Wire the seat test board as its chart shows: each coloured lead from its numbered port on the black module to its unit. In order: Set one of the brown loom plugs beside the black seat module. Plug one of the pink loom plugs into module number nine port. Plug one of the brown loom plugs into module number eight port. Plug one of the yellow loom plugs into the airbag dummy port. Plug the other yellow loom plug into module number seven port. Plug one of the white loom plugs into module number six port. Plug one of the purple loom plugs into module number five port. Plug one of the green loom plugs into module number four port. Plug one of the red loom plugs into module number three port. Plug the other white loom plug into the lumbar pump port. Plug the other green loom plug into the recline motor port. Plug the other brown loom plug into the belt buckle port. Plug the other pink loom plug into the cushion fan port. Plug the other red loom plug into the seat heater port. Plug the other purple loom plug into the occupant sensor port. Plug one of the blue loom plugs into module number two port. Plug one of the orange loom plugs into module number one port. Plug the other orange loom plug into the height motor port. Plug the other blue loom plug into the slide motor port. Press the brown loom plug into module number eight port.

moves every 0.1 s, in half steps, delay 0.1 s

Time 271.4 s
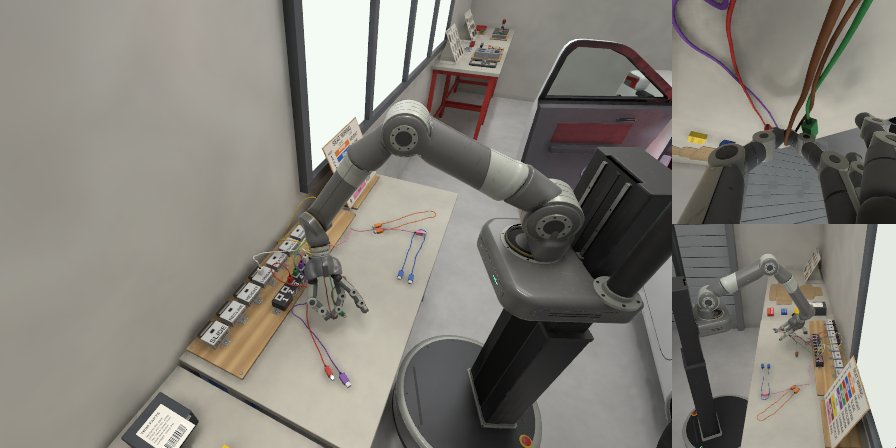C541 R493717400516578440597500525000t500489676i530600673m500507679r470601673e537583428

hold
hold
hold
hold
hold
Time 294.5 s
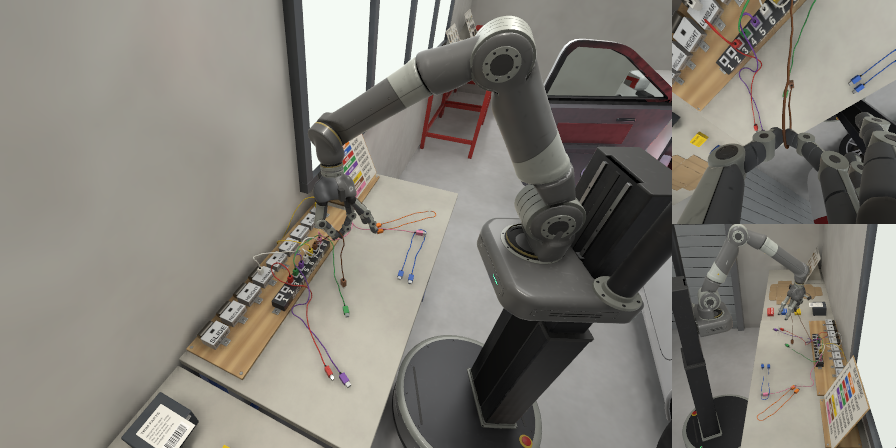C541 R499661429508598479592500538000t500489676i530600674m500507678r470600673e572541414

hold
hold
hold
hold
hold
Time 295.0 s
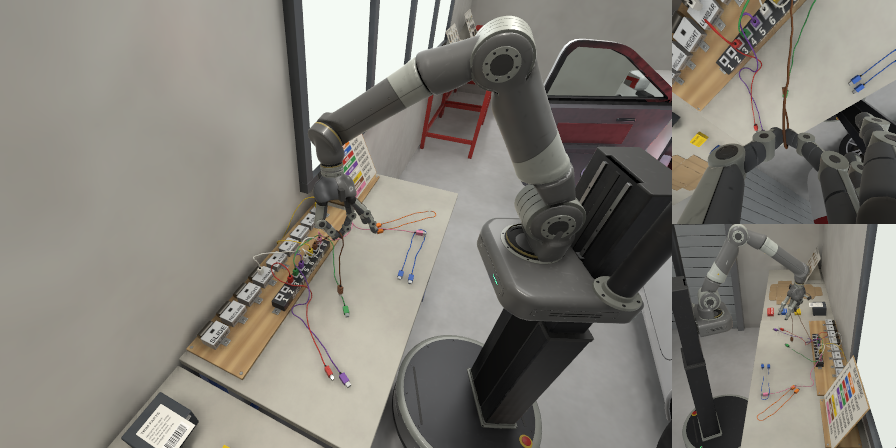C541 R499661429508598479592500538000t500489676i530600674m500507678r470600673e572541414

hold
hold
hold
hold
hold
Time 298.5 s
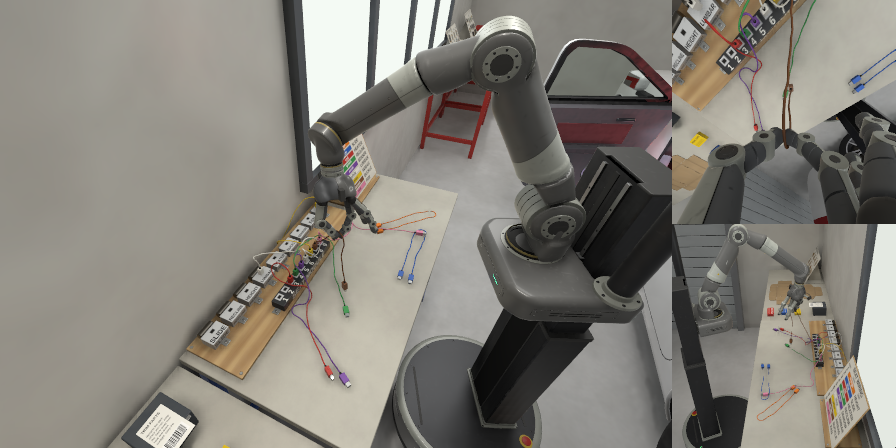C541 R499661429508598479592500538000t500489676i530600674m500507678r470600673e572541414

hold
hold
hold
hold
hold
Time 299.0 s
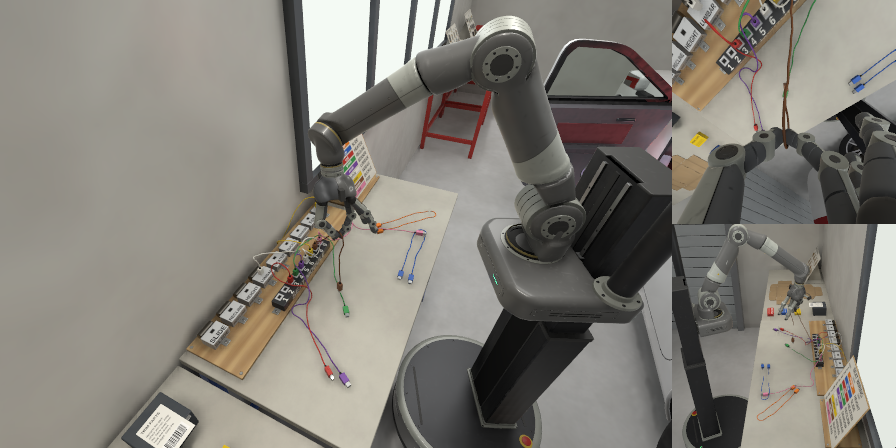C541 R499661429508598479592500538000t500489676i530600674m500507678r470600673e572541414

hold
hold
hold
hold
hold
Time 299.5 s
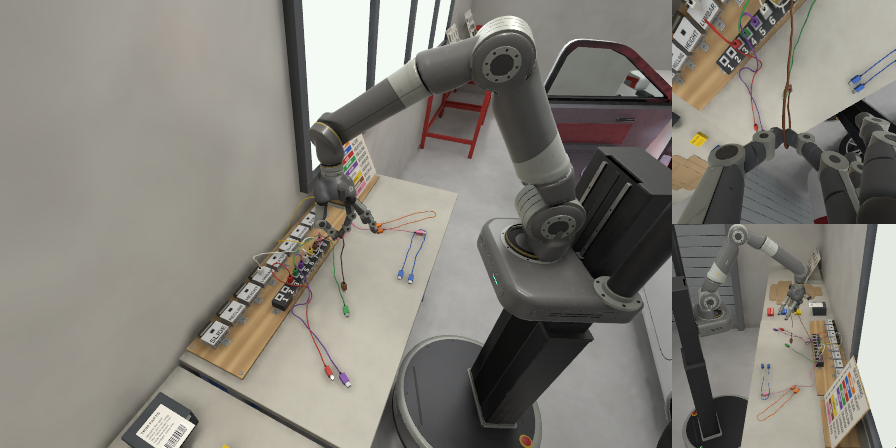C541 R499661429508598479592500538000t500489676i530600674m500507678r470600673e572541414

hold
hold
hold
hold
hold
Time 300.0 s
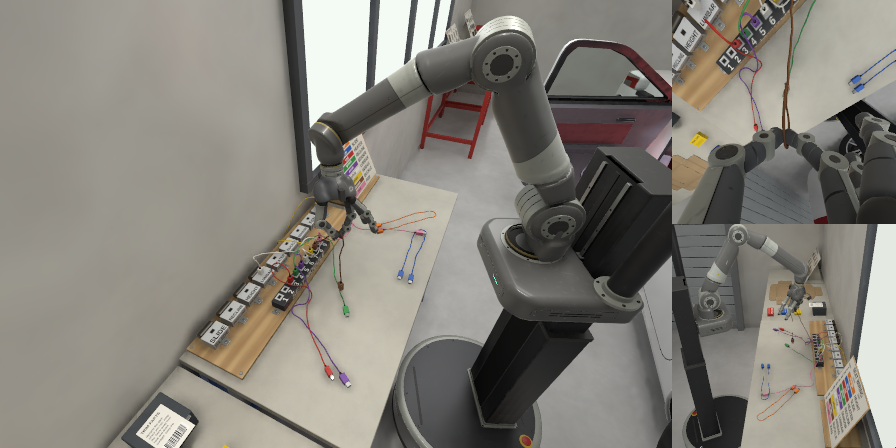C541 R499661429508598479592500538000t500489676i530600674m500507678r470600673e572541414

hold
hold
hold
hold
hold
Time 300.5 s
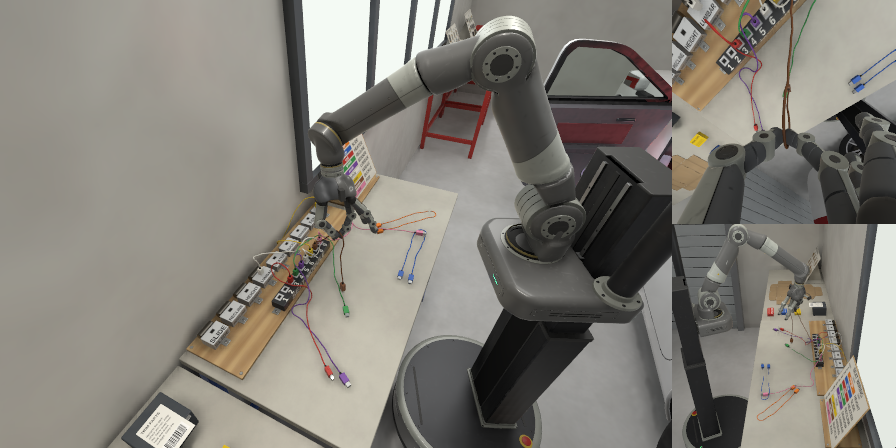C541 R499661429508598479592500538000t500489676i530600674m500507678r470600673e572541414

hold
hold
hold
hold
hold
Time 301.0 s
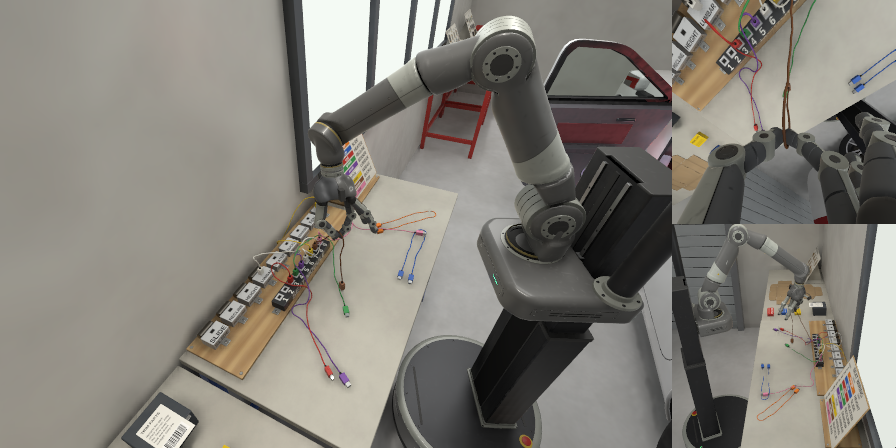C541 R499661429508598479592500538000t500489676i530600674m500507678r470600673e572541414

hold
hold
hold
hold
hold
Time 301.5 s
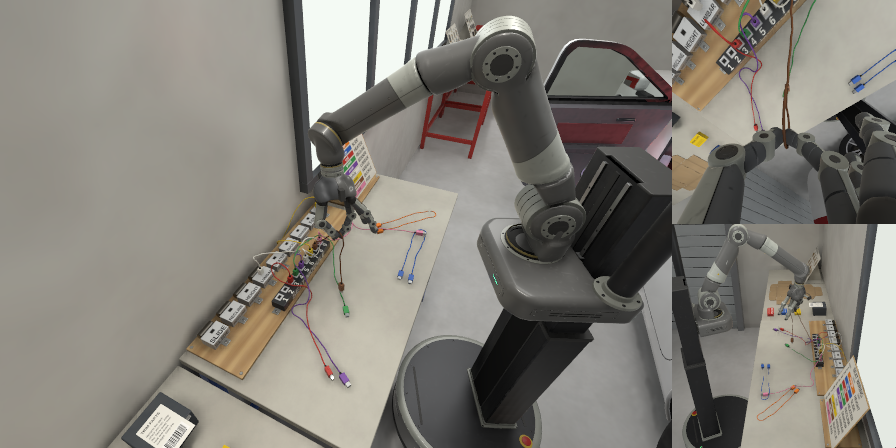C541 R499661429508598479592500538000t500489676i530600674m500507678r470600673e572541414

hold
hold
hold
hold
hold
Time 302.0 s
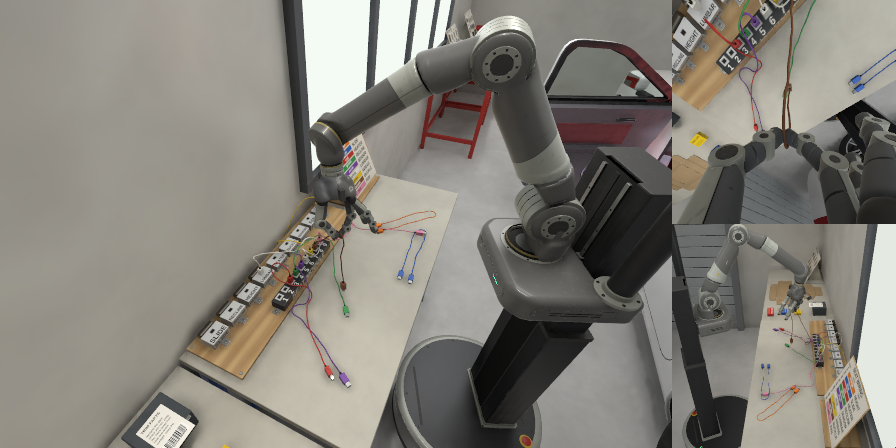C541 R499661429508598479592500538000t500489676i530600674m500507678r470600673e572541414

hold
hold
hold
hold
hold
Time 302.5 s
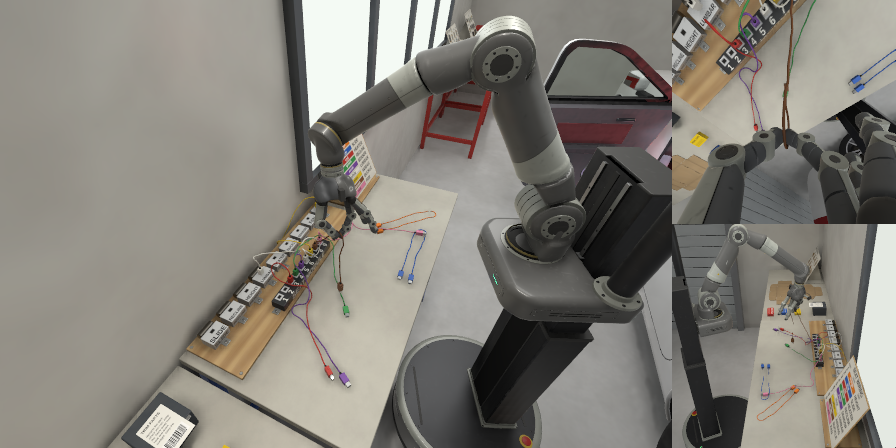C541 R499661429508598479592500538000t500489676i530600674m500507678r470600673e572541414

hold
hold
hold
hold
hold
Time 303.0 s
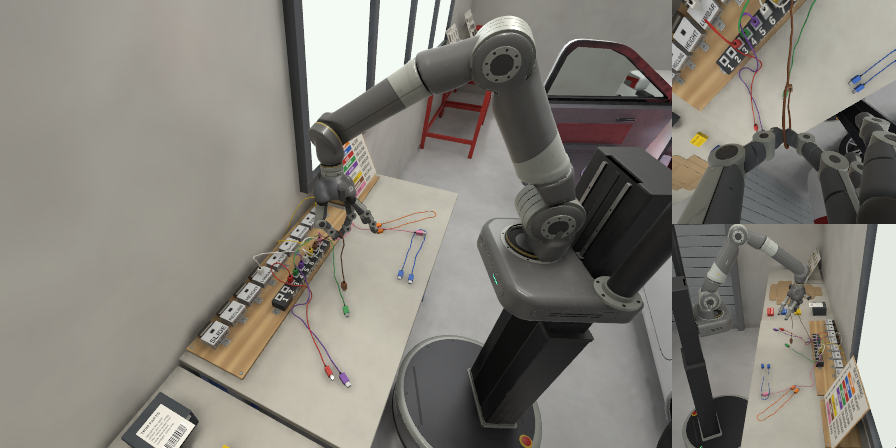C541 R499661429508598479592500538000t500489676i530600674m500507678r470600673e572541414

hold
hold
hold
hold
hold
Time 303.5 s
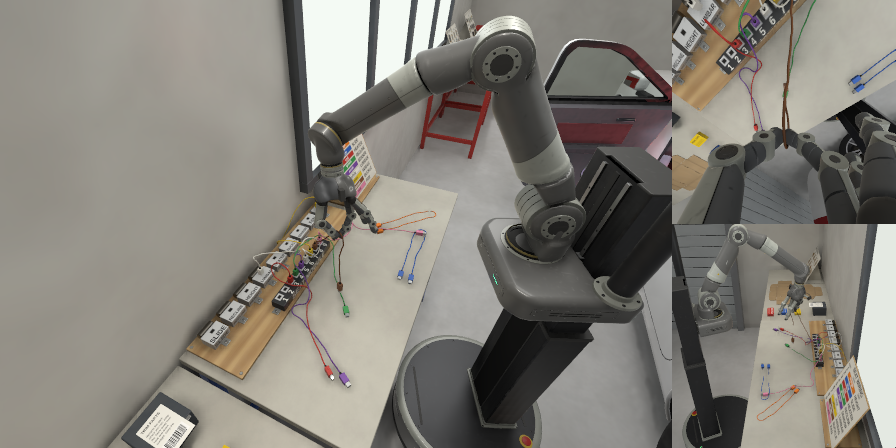C541 R499661429508598479592500538000t500489676i530600674m500507678r470600673e572541414

hold
hold
hold
hold
hold
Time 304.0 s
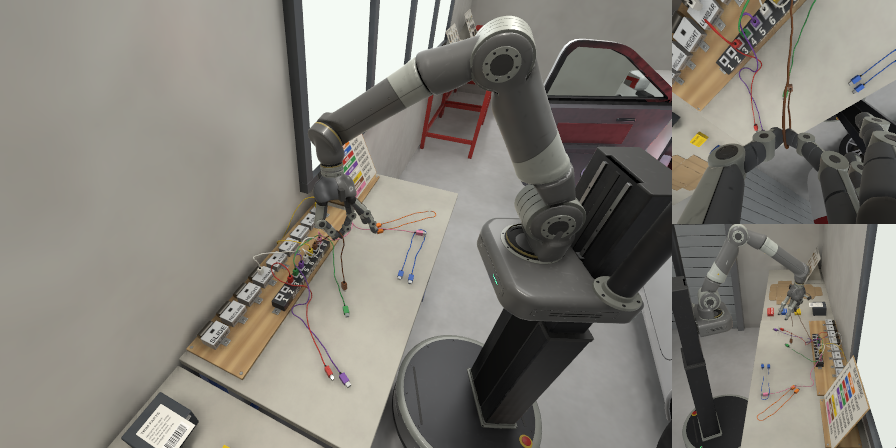C541 R499661429508598479592500538000t500489676i530600674m500507678r470600673e572541414

hold
hold
hold
hold
hold
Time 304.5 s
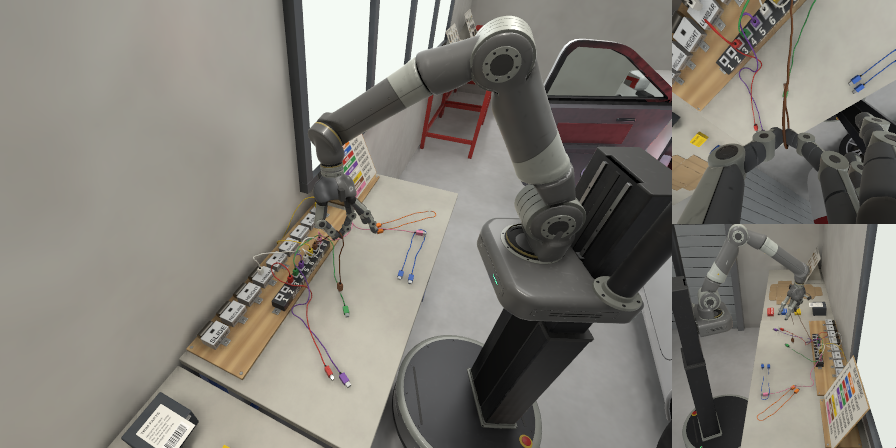C541 R499661429508598479592500538000t500489676i530600674m500507678r470600673e572541414

hold
hold
hold
hold
hold
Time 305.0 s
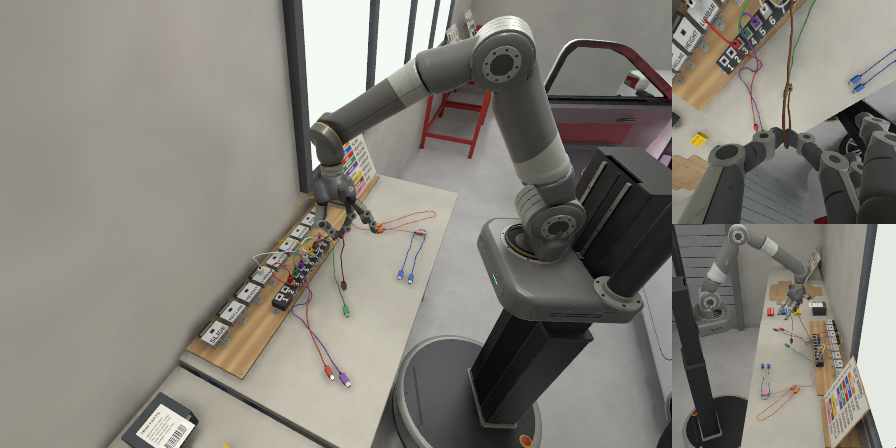C541 R499661429508598479592500538000t500489676i530600674m500507678r470600673e572541414

hold
hold
hold
hold
hold
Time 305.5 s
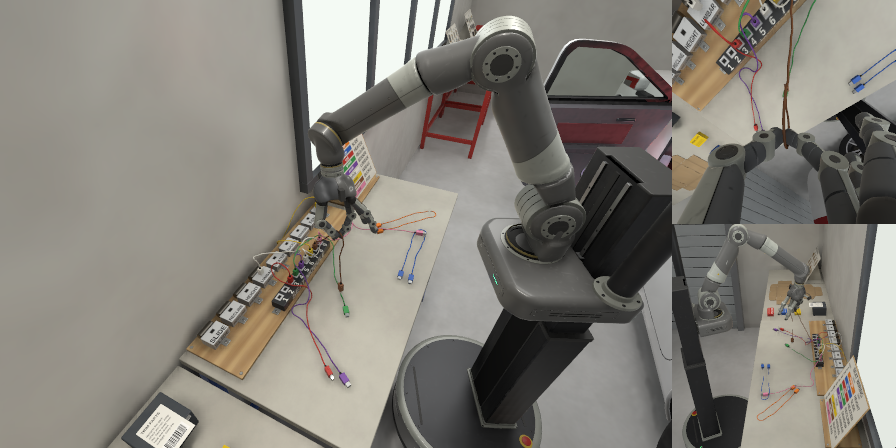C541 R499661429508598479592500538000t500489676i530600674m500507678r470600673e572541414

hold
hold
hold
hold
hold
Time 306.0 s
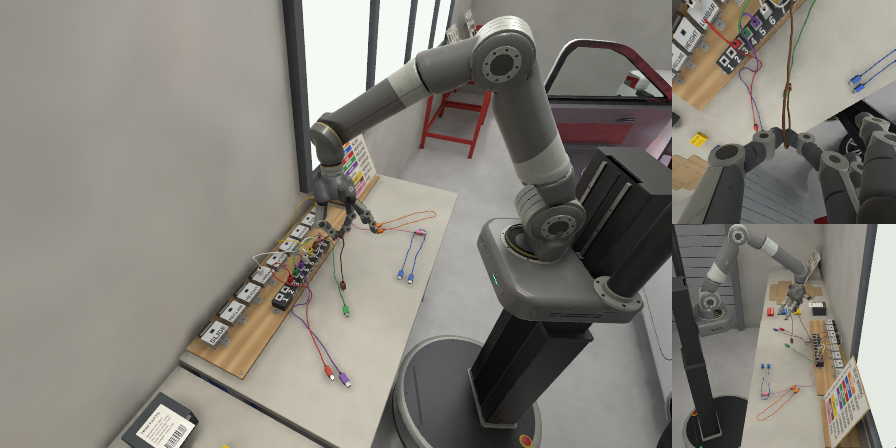C541 R499661429508598479592500538000t500489676i530600674m500507678r470600673e572541414

hold
hold
hold
hold
hold
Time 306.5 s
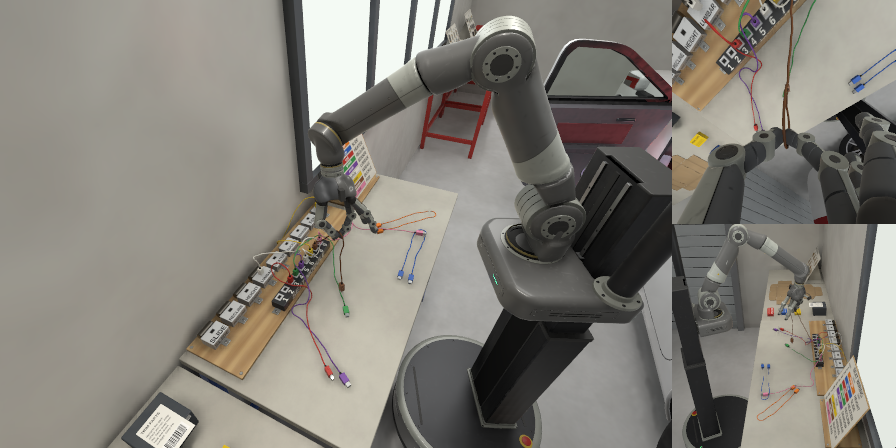C541 R499661429508598479592500538000t500489676i530600674m500507678r470600673e572541414

hold
hold
hold
hold
hold
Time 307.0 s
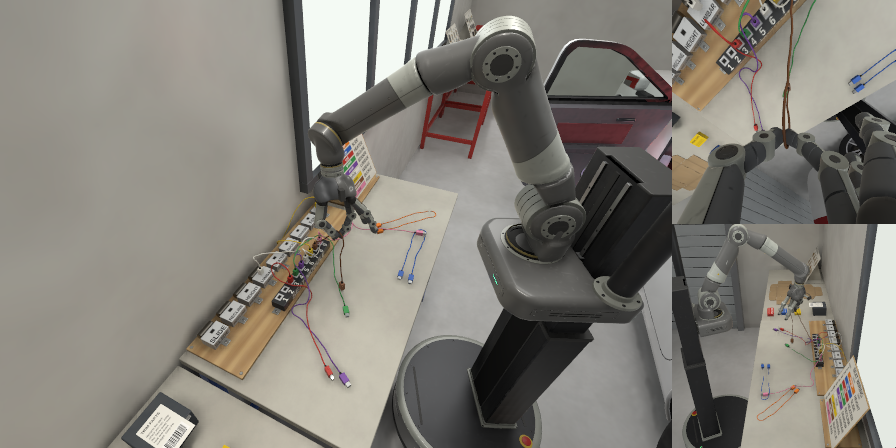C541 R499661429508598479592500538000t500489676i530600674m500507678r470600673e572541414

hold
hold
hold
hold
hold
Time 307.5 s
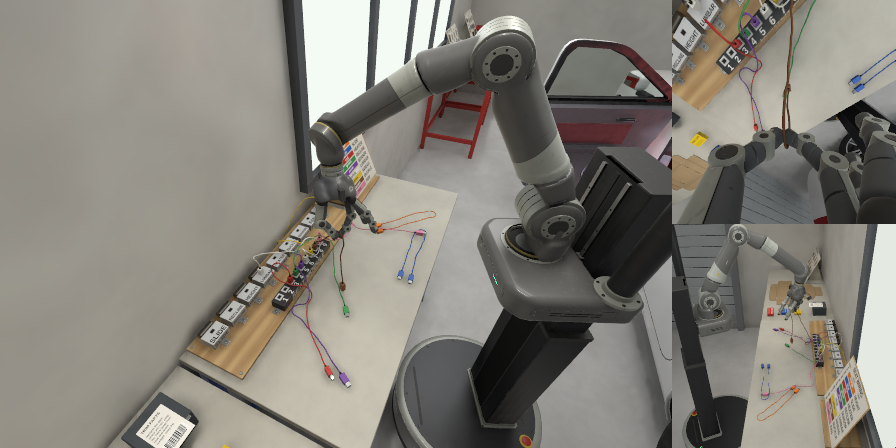C541 R499661429508598479592500538000t500489676i530600674m500507678r470600673e572541414

hold
hold
hold
hold
hold
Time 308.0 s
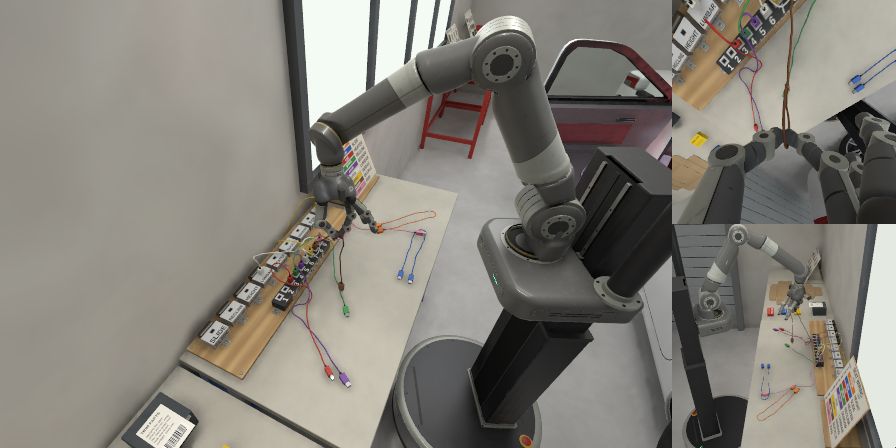C541 R499661429508598479592500538000t500489676i530600674m500507678r470600673e572541414

hold
hold
hold
hold
hold
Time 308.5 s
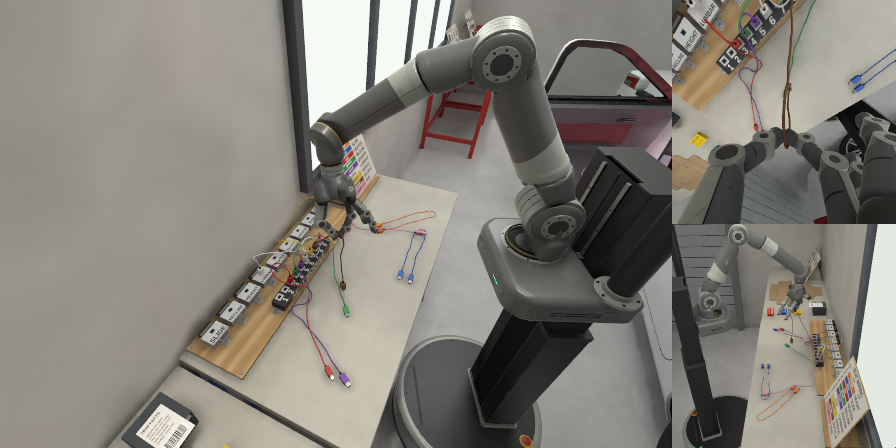C541 R499661429508598479592500538000t500489676i530600674m500507678r470600673e572541414

hold
hold
hold
hold
hold
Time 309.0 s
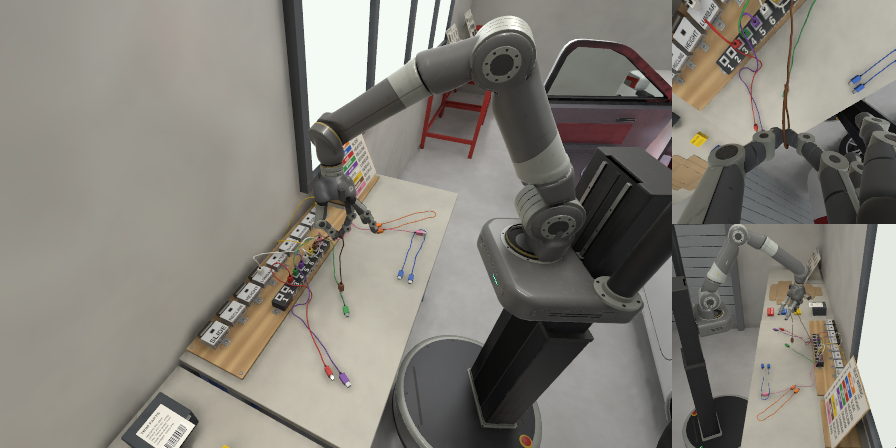C541 R499661429508598479592500538000t500489676i530600674m500507678r470600673e572541414

hold
hold
hold
hold
hold
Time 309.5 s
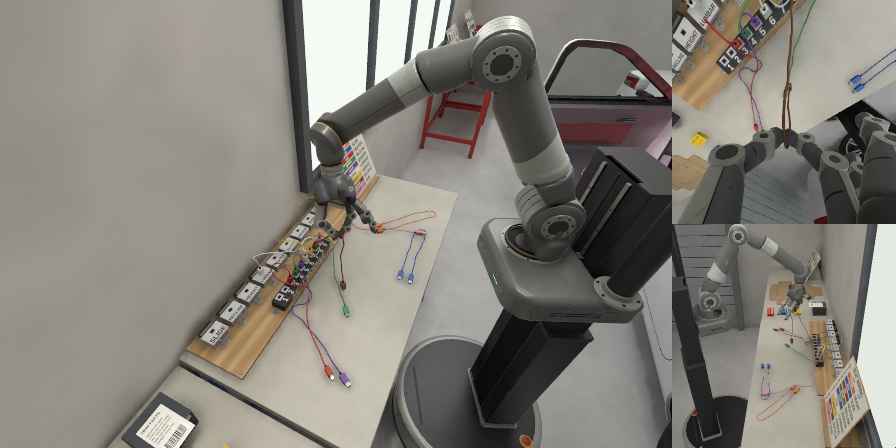C541 R499661429508598479592500538000t500489676i530600674m500507678r470600673e572541414

hold
hold
hold
hold
R497502497503496500500
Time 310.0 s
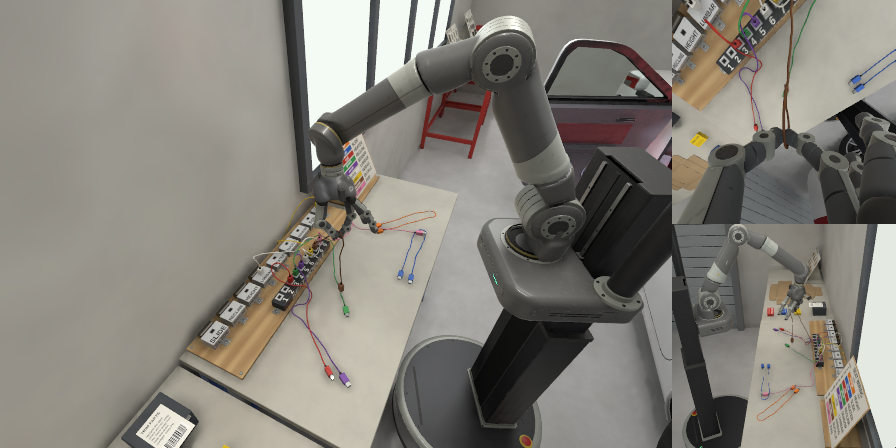C541 R499661429508598479592500538000t500489676i530600674m500507678r470600673e572541414

R495506491504490502500
R493508488504484502500
R491510486504482502500
R489512486505478503500
R487512484507472505500
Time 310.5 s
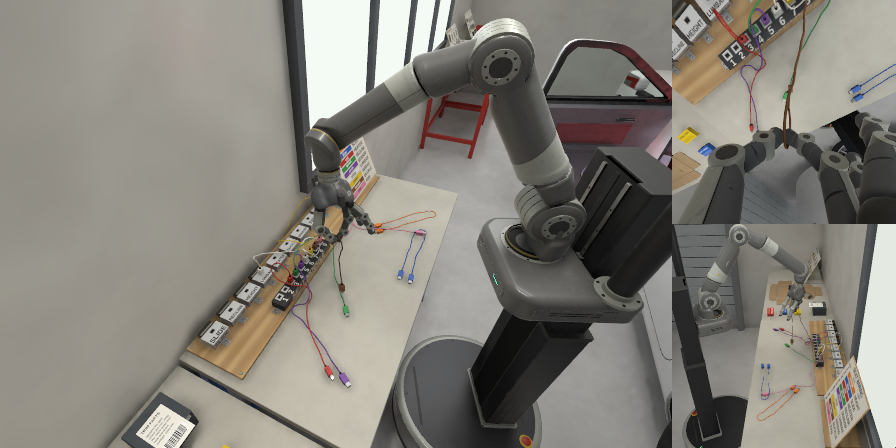C541 R497663426509598484587500550000t500489676i530600674m500507679r470600673e571542412

R487510484505470503500
R487512484505472503500
R488514489504474505500
R492514491504474505500
R494512492504472505500
